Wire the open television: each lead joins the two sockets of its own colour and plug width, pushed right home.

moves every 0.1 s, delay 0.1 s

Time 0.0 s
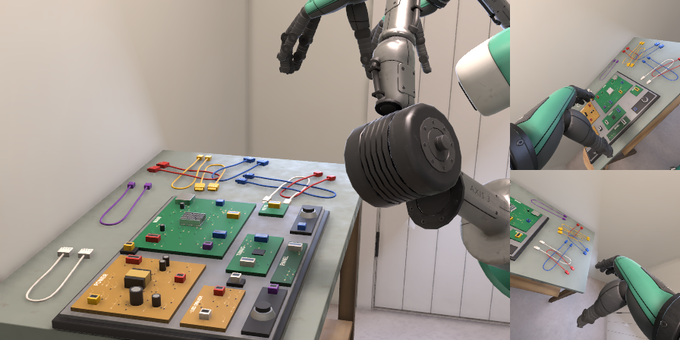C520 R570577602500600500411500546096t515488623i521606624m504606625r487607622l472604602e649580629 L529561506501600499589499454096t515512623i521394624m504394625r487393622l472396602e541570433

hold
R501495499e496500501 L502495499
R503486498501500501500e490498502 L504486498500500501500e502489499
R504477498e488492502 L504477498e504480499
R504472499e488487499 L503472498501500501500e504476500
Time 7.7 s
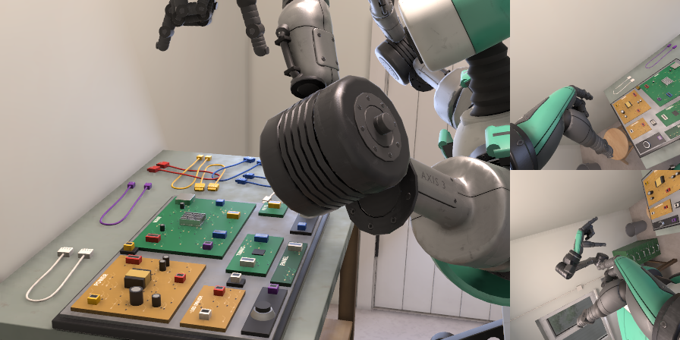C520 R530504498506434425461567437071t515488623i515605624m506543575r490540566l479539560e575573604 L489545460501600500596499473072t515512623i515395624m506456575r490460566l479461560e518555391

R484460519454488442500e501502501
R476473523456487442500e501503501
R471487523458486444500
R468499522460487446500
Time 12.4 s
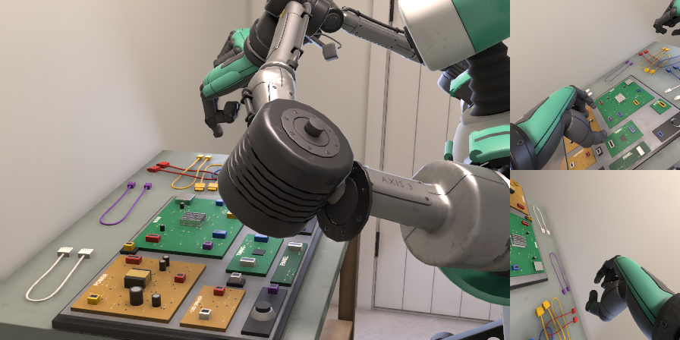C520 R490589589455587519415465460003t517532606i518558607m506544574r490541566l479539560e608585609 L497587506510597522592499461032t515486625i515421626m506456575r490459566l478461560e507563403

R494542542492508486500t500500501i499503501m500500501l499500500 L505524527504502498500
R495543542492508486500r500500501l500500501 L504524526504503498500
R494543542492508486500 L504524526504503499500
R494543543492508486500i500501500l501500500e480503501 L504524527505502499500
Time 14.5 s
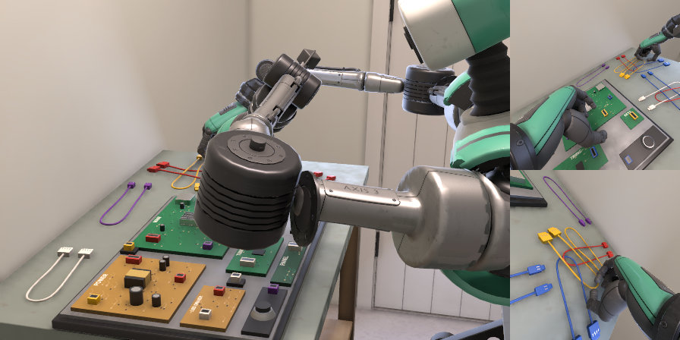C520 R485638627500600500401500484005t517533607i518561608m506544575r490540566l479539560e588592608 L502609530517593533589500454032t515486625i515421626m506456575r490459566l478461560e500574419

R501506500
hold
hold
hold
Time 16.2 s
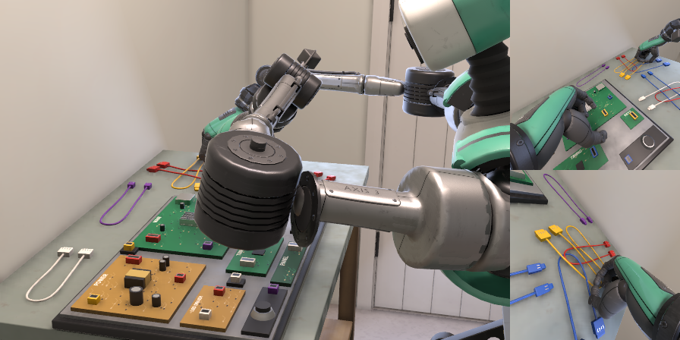C520 R484639626499600500401499484000t517541606i519555608m506544574r490540566l479539560e588592608 L502608530517593533589500454032t515486625i515421626m506456575r490459566l478461560e500574419

Rt500504500i500495500
Rt500504500
Rt500501499i500498499
Rt501504497i501495497m500500498r500500498l500500499
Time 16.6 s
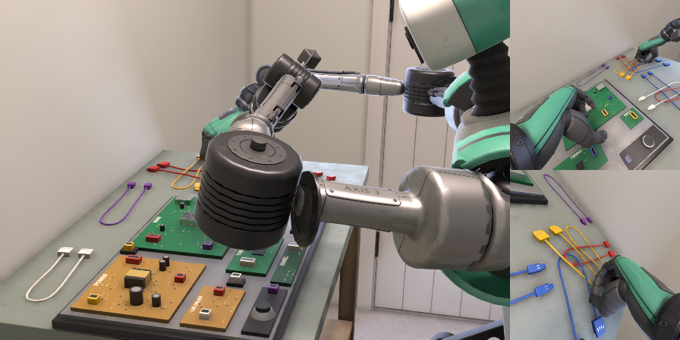C520 R484639626499600500401499484000t517542607i519554609m506544574r490540566l479539560e588592608 L502608530517593533589500454032t515486625i515421626m506456575r490459566l478461560e500574419

Rt501507495i501492496m500500497r500500497l500500497
Rt502508495i502492496l501500497
Rm500500497r500500497
Rm500500497r500500497l501501497
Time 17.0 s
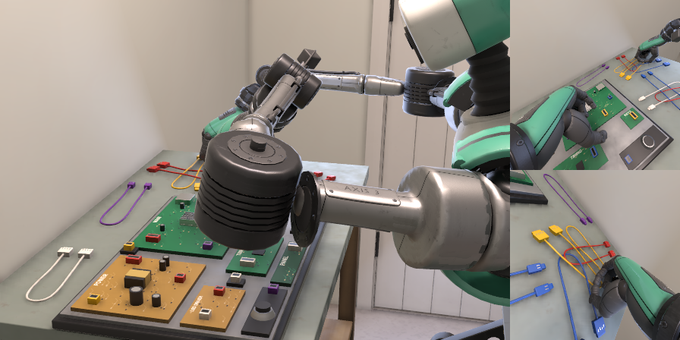C520 R484639627499600500401499484000t518542607i520554608m506544571r490540563l479539557e588592608 L502608530517593533589500454032t515486625i515421626m506456575r490459566l478461560e500574419

Rm500500497
R502504499m500500497r500500497
Rm500500497r500500497l500500498
Rm500500497l500500498
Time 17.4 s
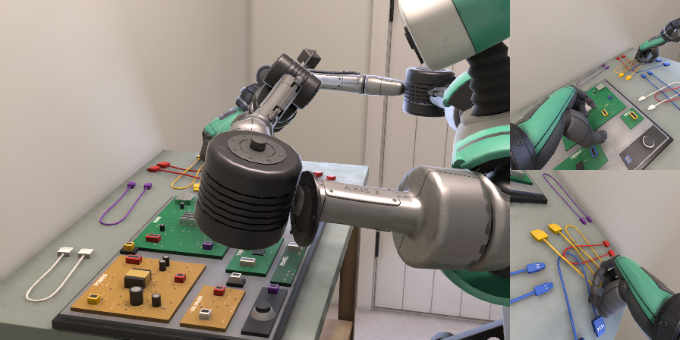C520 R484639627499600500401499484000t518542607i520554608m506544567r490540560l479540554e588592608 L502608530517593533589500454032t515486625i515421626m506456575r490459566l478461560e500574419

R501502499m500500497r500501497l500500498
R501498499m500500497l500501498
R501490498500499500500
R500479495500498502500i500492496m500501498r499501499
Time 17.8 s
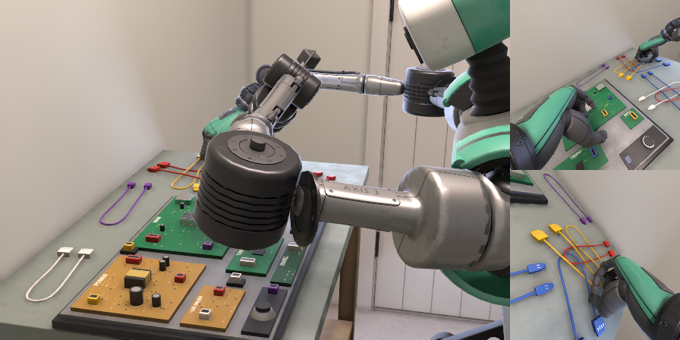C520 R485638626499600500401499484000t518542607i521554608m506544564r490541557l479541551e588592608 L502609530517593533589500454032t515486625i515421626m506456575r490459566l478461560e500574419

R499467490500496504500t500508495l500501499
R498459484500494506500r499501499
R497457477499492509500r500502499
R496460470498490511500e510493501
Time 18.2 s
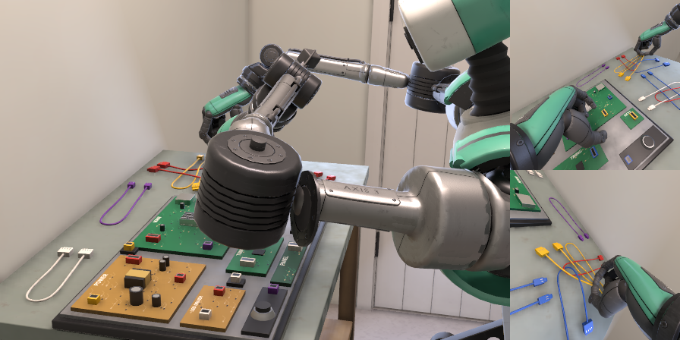C520 R483622620490599499404490476000t518541607i520554608m506545563r490542556l478542551e591589609 L502608530517593533589500454032t515486625i515421626m506456575r490459566l478461560e500574419

R496463468498488512500e509493501
R495464469499487513500
R497463477499488513500
R499460488498489512500
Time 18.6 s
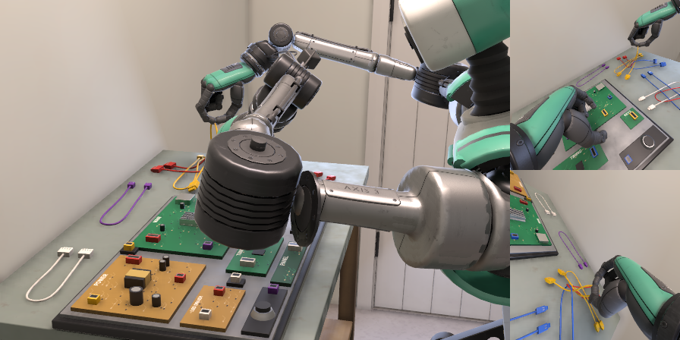C520 R481606607472596494413472459000t518541607i520554608m506545563r490543556l478542550e594587609 L502609530517593533589500454032t515486625i515421626m506456575r490459566l478461560e500574419

R502461504498490511500
R504463520498490510500
R505469530498491509500
R506478534499493508500
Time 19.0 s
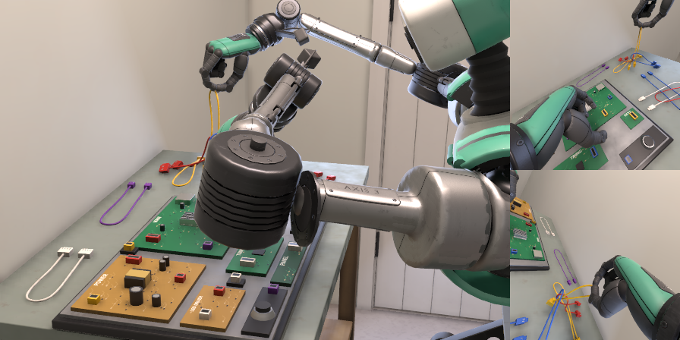C520 R482590613459590487425459449000t518541607i520554608m506545563r490543556l478542550e591586609 L502608530517593533589500454032t515486625i515421626m506456575r490459566l478461560e500574419

R505486530499495506500
R504491522500497503500
R502495513500498501500
hold
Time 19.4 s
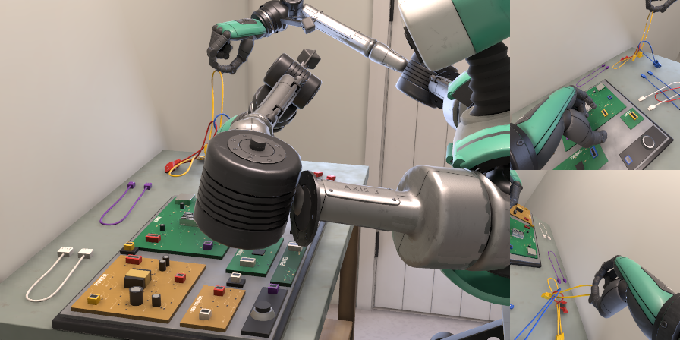C520 R483585623455588483431454445000t518541607i520554608m506545563r490543556l478542550e586585608 L502608530517593533589500454032t515486625i515421626m506456575r490459566l478461560e500574419

hold
hold
hold
hold
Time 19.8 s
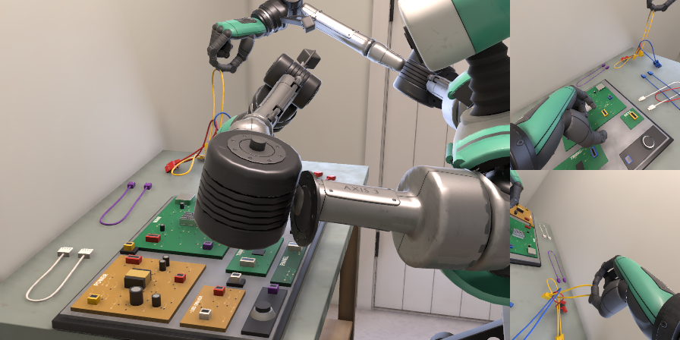C520 R483585623455588483431454445000t518541607i520554608m506545563r490543556l478542550e586585608 L502608530517593533589500454032t515486625i515421626m506456575r490459566l478461560e500574419

hold
hold
hold
hold
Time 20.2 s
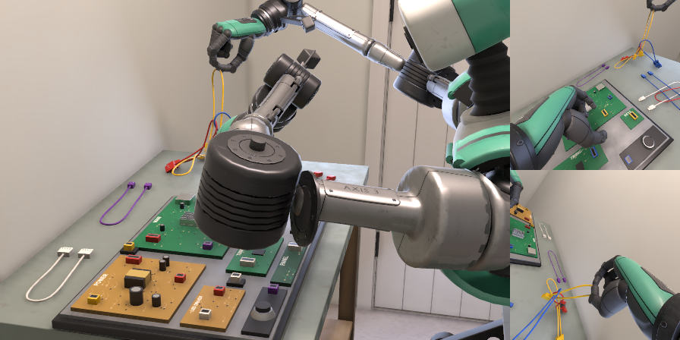C520 R483585623455588483431454445000t518541607i520554608m506545563r490543556l478542550e586585608 L502608530517593533589500454032t515486625i515421626m506456575r490459566l478461560e500574419

hold
hold
R500500497
R500500493
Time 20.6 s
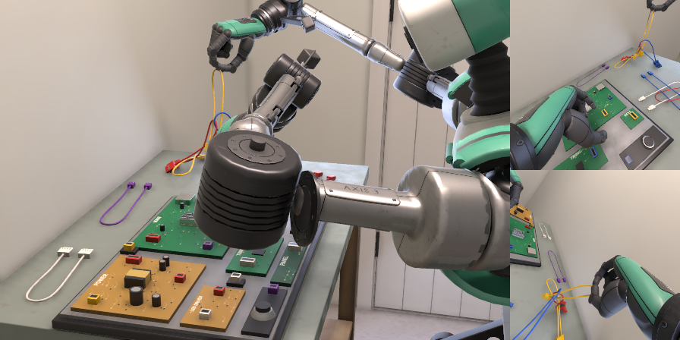C520 R483585623455588483431454445000t518541607i520554608m506545563r490543556l478542550e586585608 L502609530517593533589500454032t515486625i515421626m506456575r490459566l478461560e500574419

R500499488
R501499483e511499502
R500499480500500501500e513499502 Le501496500
R500499479
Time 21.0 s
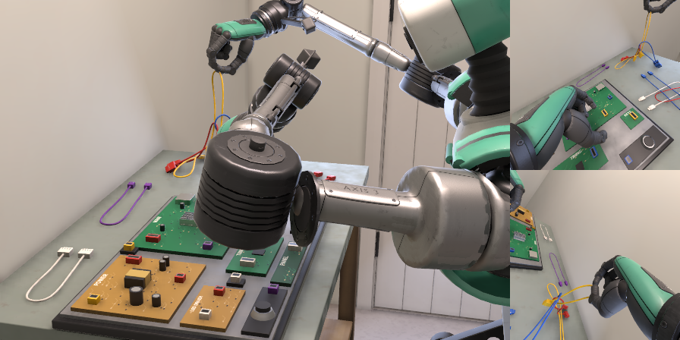C520 R483585616454587484431454445000t518541607i520554608m506545563r490543556l478542550e590585609 L502609530517593533589500454032t515486625i515421626m506456575r490459566l478461560e500573418

R500500478
R500500478
R500499479
R500499481
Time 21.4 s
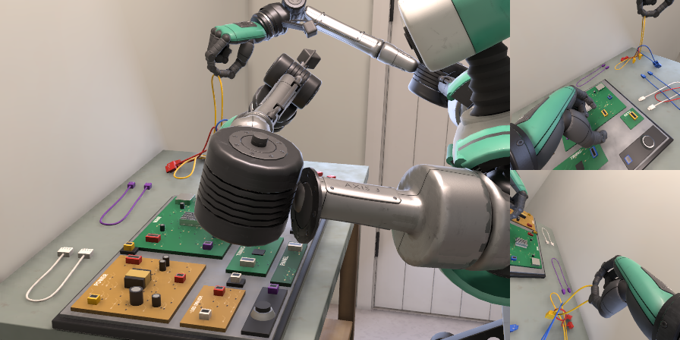C520 R483585607454587484431453445000t518541607i520554608m506545563r490543556l478542550e594586609 L502609530517593533589500454032t515486625i515421626m506456575r490459566l478461560e500573418

R500499486
R500499491
R500499496
R500500498
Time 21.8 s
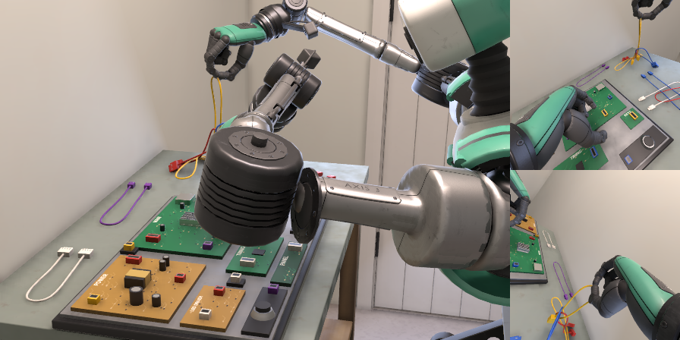C520 R483585603454587483431453445000t518541607i520554608m506545563r490543556l478542550e595586609 L502609530517593533589500454032t515486625i515421626m506456575r490459566l478461560e500573418

hold
hold
hold
hold
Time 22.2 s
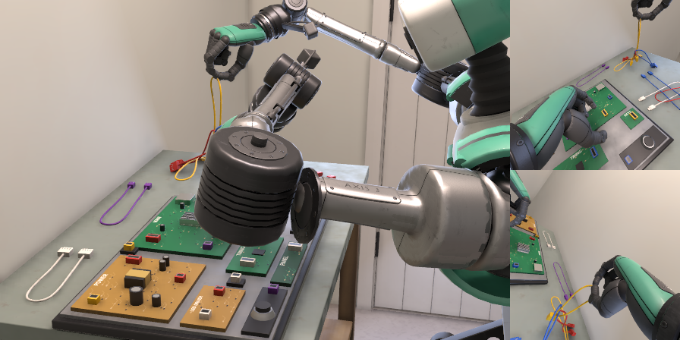C520 R483585603454587483431453445000t518541607i520554608m506545563r490543556l478542550e595586609 L502609530517593533589500454032t515486625i515421626m506456575r490459566l478461560e500573418

hold
hold
hold
hold
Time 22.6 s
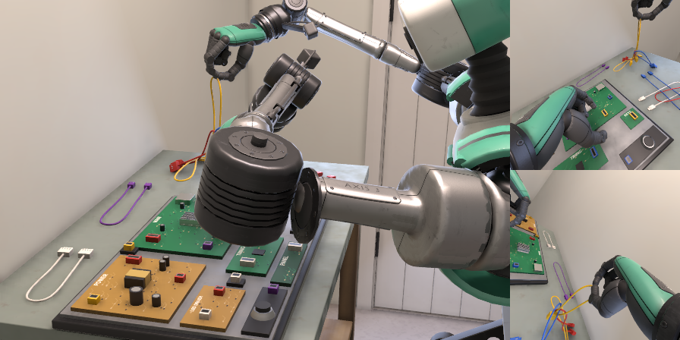C520 R483585603454587483431453445000t518541607i520554608m506545563r490543556l478542550e595586609 L502609530517593533589500454032t515486625i515421626m506456575r490459566l478461560e500573418

hold
hold
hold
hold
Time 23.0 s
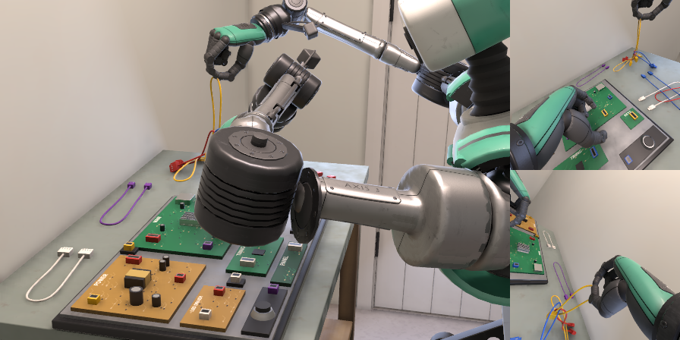C520 R483585603454587483431453445000t518541607i520554608m506545563r490543556l478542550e595586609 L502609530517593533589500454032t515486625i515421626m506456575r490459566l478461560e500573418

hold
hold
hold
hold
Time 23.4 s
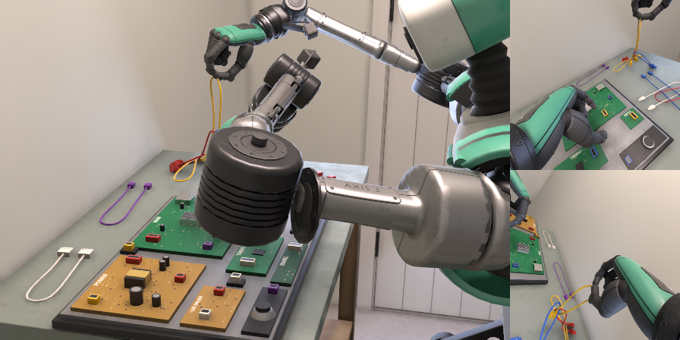C520 R483585603454587483431453445000t518541607i520554608m506545563r490543556l478542550e595586609 L502609530517593533589500454032t515486625i515421626m506456575r490459566l478461560e500573418

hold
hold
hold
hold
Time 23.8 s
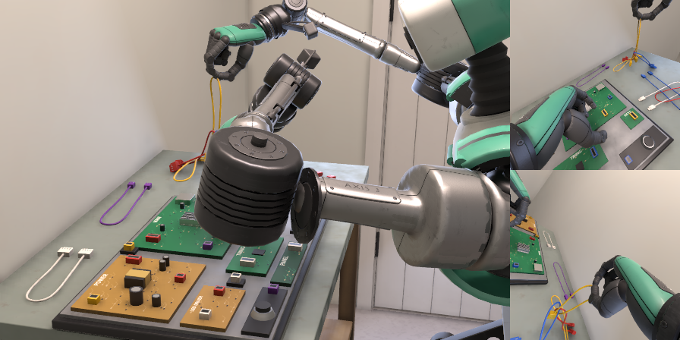C520 R483585603454587483431453445000t518541607i520554608m506545563r490543556l478542550e595586609 L502609530517593533589500454032t515486625i515421626m506456575r490459566l478461560e500573418

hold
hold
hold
R501499500500498500500
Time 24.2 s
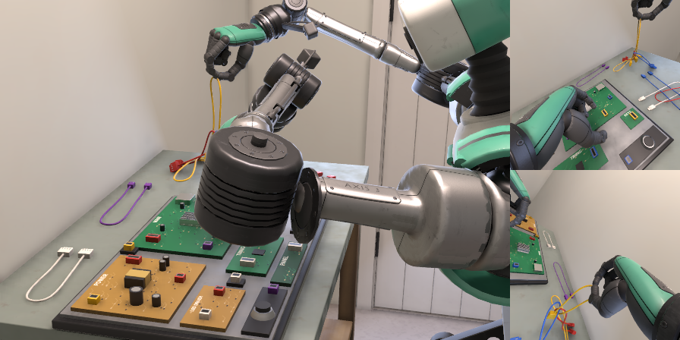C520 R483585603454587483431453445000t518541607i520554608m506545563r490543556l478542550e595586609 L502609530517593533589500454032t515486625i515421626m506456575r490459566l478461560e500573418

R502499500500495500500
R503499499500491500500
R504499499500487500500
R505499499500483500500
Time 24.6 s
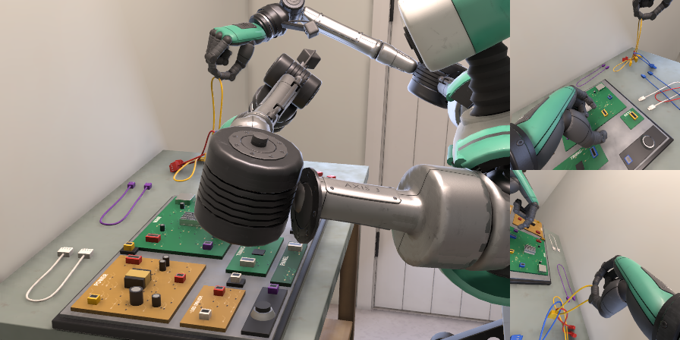C520 R484585602457587478439453436000t518541607i520554608m506545563r490543556l478542550e591586609 L502609530517593533589500454032t515486625i515421626m506456575r490459566l478461560e500573418

R505498499500482499500
R504496499500484499500
R503493498500487500500
R502490499500491500500e485493495
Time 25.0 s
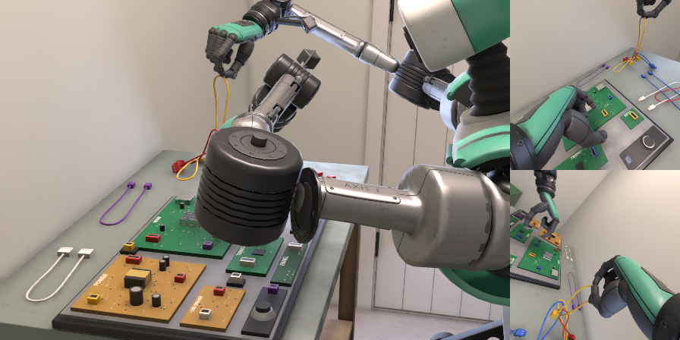C520 R486583602463587468455453424000t518541607i520554608m506545563r490543556l478542550e581586607 L502609530517593533589500454032t515486625i515421626m506456575r490459566l478461560e500573418

R501489499500494500500e488491496
R501488500500497500500
R500491500500498499500
R500493500
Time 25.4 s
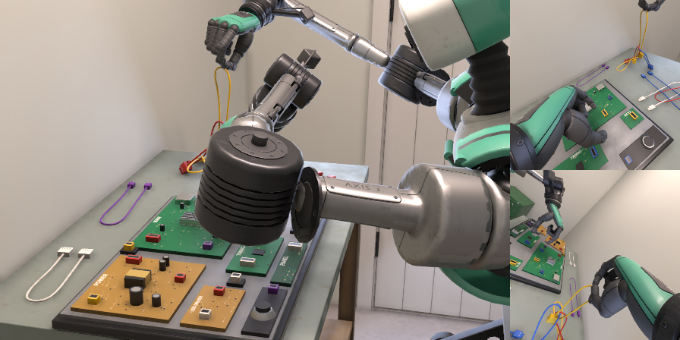C520 R487579602465587466460453421000t518541607i520554608m506545563r490543556l478542550e577583606 L502609530517593533589500454032t515486625i515421626m506456575r490459566l478461560e500573418

R500495499500499500500
hold
hold
hold
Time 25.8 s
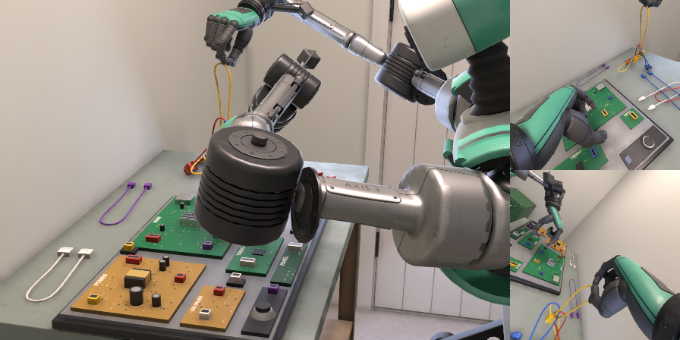C520 R487578601466587466461453421000t518541607i520554608m506545563r490543556l478542550e576582605 L502609530517593533589500454032t515486625i515421626m506456575r490459566l478461560e500573418

hold
hold
hold
hold
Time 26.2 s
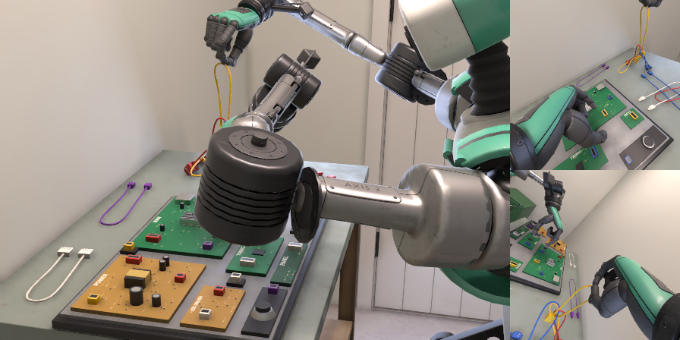C520 R487578601466587466461453421000t518541607i520554608m506545563r490543556l478542550e576582605 L502609530517593533589500454032t515486625i515421626m506456575r490459566l478461560e500573418

hold
hold
hold
hold
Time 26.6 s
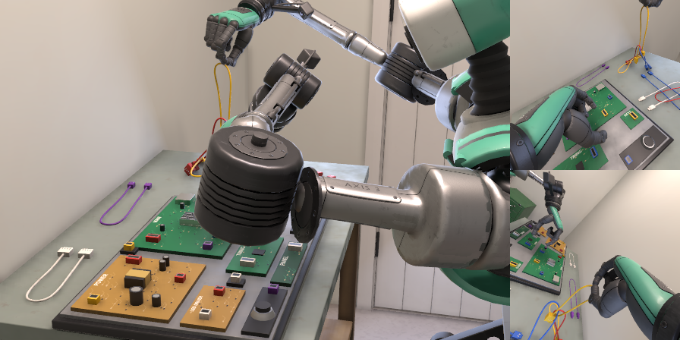C520 R487578601466587466461453421000t518541607i520554608m506545563r490543556l478542550e576582605 L502609530517593533589500454032t515486625i515421626m506456575r490459566l478461560e500573418

hold
hold
hold
hold
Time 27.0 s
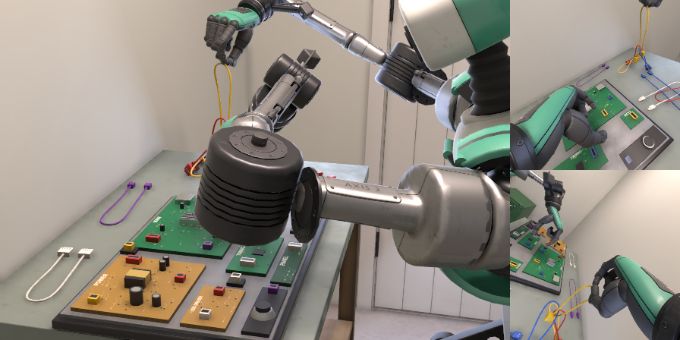C520 R487578601466587466461453421000t518541607i520554608m506545563r490543556l478542550e576582605 L502609530517593533589500454032t515486625i515421626m506456575r490459566l478461560e500573418

hold
hold
hold
L500499503501499499500t500496500i500503500
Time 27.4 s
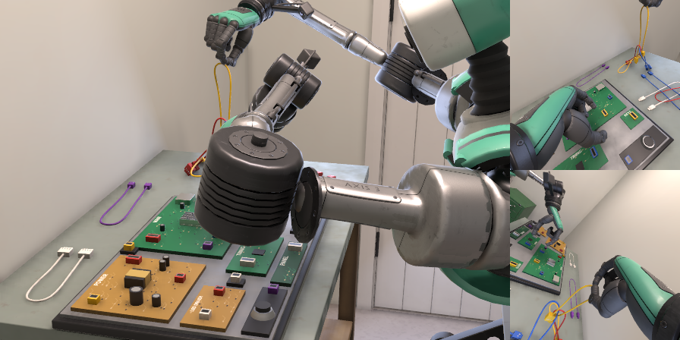C520 R487578601466587466461453421000t518541607i520554608m506545563r490543556l478542550e576582605 L502609530517593533589500454032t515486625i515421626m506456575r490459566l478461560e500573418

L500498508503497498500t500490500i500509500
L499496515506495497500t500487500i500512500
L499495521509494496500t500488500i500512500
L499494527511492495500t501487497i502514497m500500499r500500499l500500499
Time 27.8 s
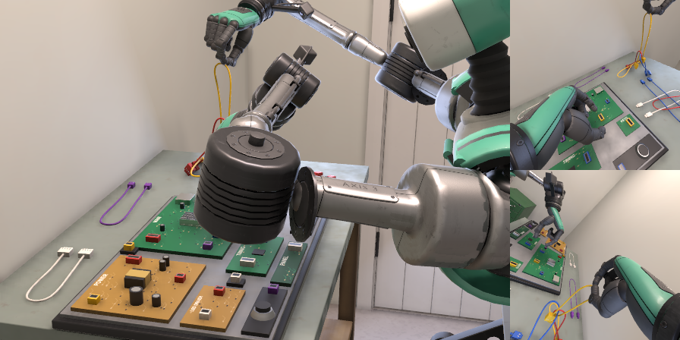C520 R487578601466587466461453421000t518541607i520554608m506545563r490543556l478542550e576582605 L501607537518589542592500460015t515474625i515432626m506456574r490459566l478461560e499574422

L499494531513490494500t500500499i500502500m499500500r500501500l501500500
L498494533514490494500t500496499i500505499m499500500
L498494534514490494500t502481494i503519493m500500498r500500498l500500499e499507524
L497496535513491494500t500502501i499499500m501500500r500499500l500500501e500507526
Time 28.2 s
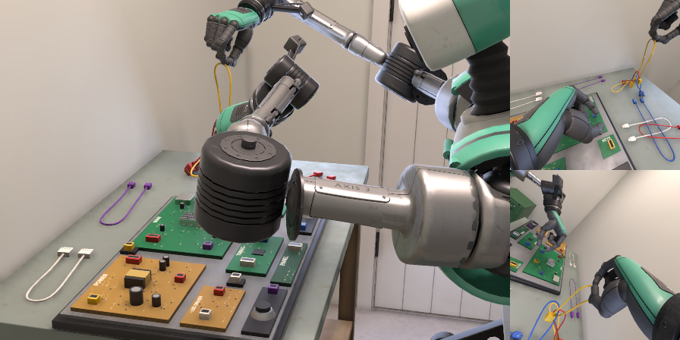C520 R487578601466587466460453421000t518541607i520554608m506545563r490543556l478542550e576582605 L500604551519577560596497474001t516466623i516442624m506456574r490460566l479461559e499577432

L495499536512492495500t500505502l500500501e501510527
L493501538512493496500m500500501r500500501l500500501e503512529
L491503539511495497500t499504501e504513530
L490505540510496497500e506514531
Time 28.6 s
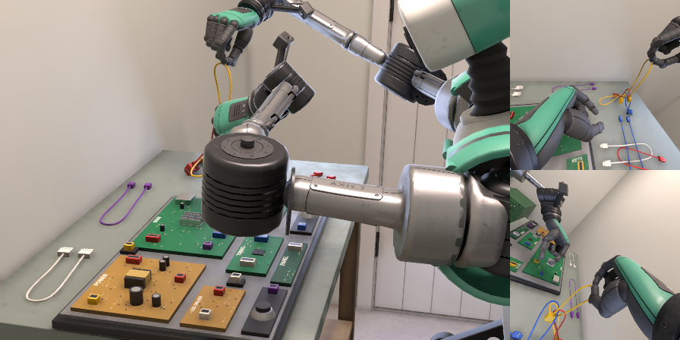C520 R487578601466587466461453421000t518541607i520554608m506545563r490543556l478542550e576582605 L497604568517565574598494483009t515470624i515437625m506456574r490460566l478461560e500582445

L488507539509496498500e508514531
L489505535508496498500e509511528
L492505529507497499500e508510524
L494504521506498499500e506505517
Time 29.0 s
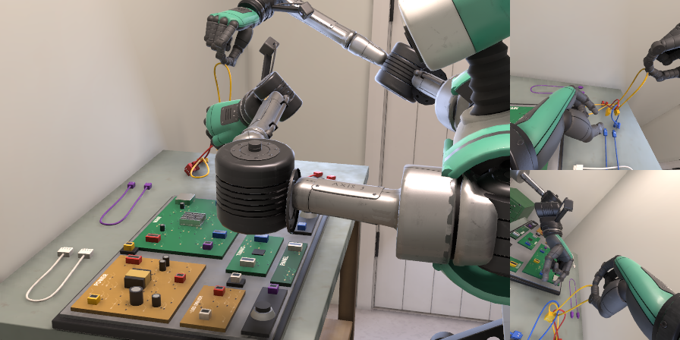C520 R487578601466587466460453421000t518541607i520554608m506545563r490543556l478542550e576582605 L493606584515555582599493487009t515470624i515436625m506456574r490460566l478461560e503587457

L496502513e505499511
L498500506502499500500e503497505
Le501499502
hold
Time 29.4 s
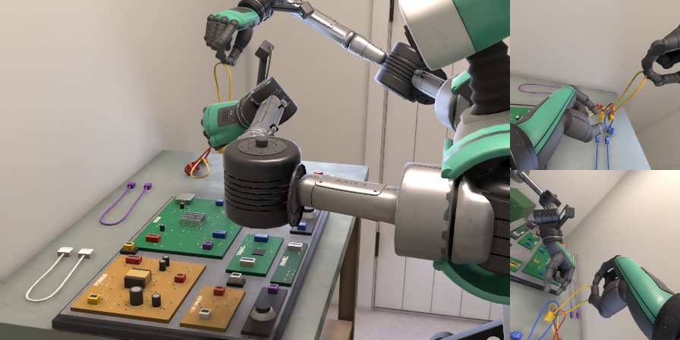C520 R487578601466587466461453421000t518541607i520554608m506545563r490543556l478542550e576582605 L492607588514552584599492488009t515470624i515436625m506456574r490460566l478461560e504587459

hold
R500499500
hold
L501498499
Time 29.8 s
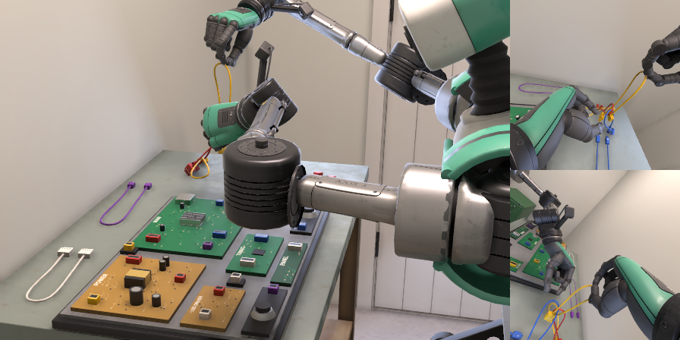C520 R486578601466587466461453421000t518541607i520554608m506545563r490543556l478542550e576582605 L492607588514552584599492488009t515470624i515436625m506456574r490460566l478461560e504587459

hold
hold
hold
L500501503
L501504507
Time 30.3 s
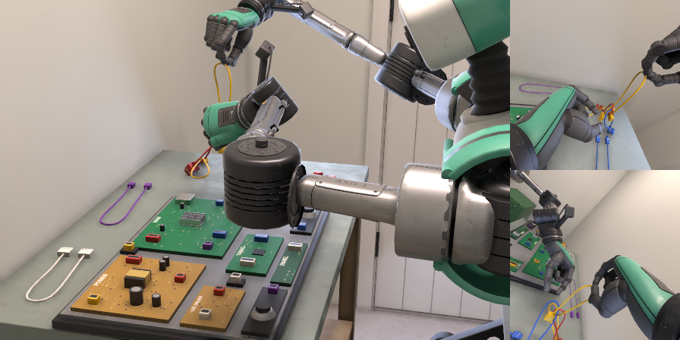C520 R486578601466587466461453421000t518541607i520554608m506545563r490543556l478542550e576582605 L492607588514552584599492488009t515470624i515436625m506456574r490460566l478461560e504587460

L502507512
L502508514
L501507513
L501505509
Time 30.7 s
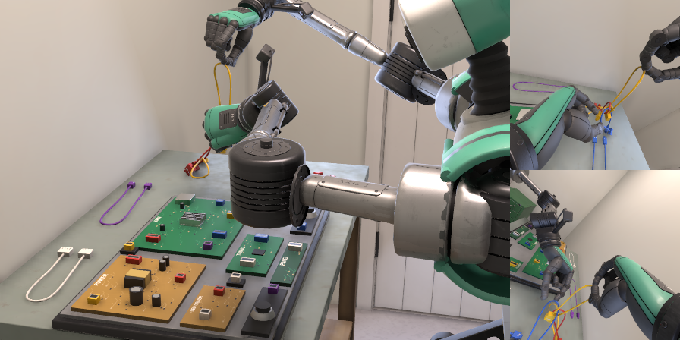C520 R486578602466587466461453421000t518541607i520554608m506545563r490543556l478542550e576582605 L492610593514552584599492488009t515470624i515436625m506456574r490460566l478461560e507589465

L501502504
L500500501
hold
hold
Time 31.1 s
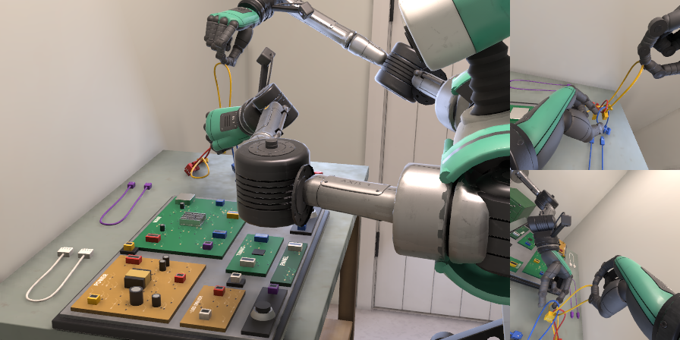C520 R486578601466587466461453421000t518541607i520554608m506545563r490543556l478542550e576582605 L492611595514552584599492488009t515470624i515436625m506456574r490460566l478461560e508589466

Lt500497500i500501500
Lt500495500i500503500
hold
Lt500496500i500503500
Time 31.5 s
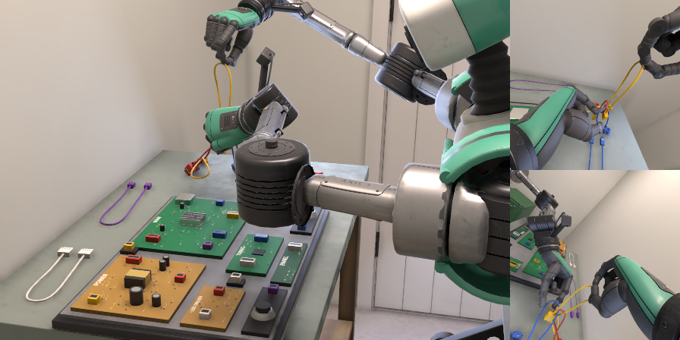C520 R486578601466587466461453421000t518541607i520554608m506545563r490543556l478542550e576582605 L492611595514552584599492488005t515467624i515438625m506456574r490460566l478461560e508589466

Lt500496500i500503500
Lt500496500i500503500
Lt500496500i500504500
Lt500496500i500504500
